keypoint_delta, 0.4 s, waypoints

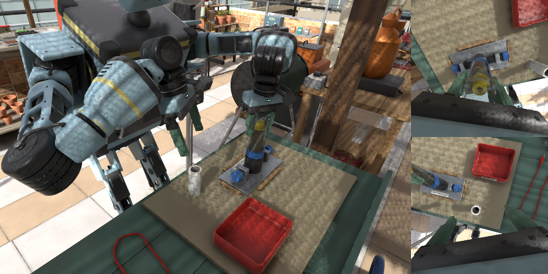R -21 354 554, 32 94 -9, -26 -1 -97, 110. L 172 400 681, 0 100 0, -93 0 -36, 54. Base. Camera 566, 2 53 84, 100 -4 0

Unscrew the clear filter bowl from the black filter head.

R500500499 L500497496548500467448500535 B500500500
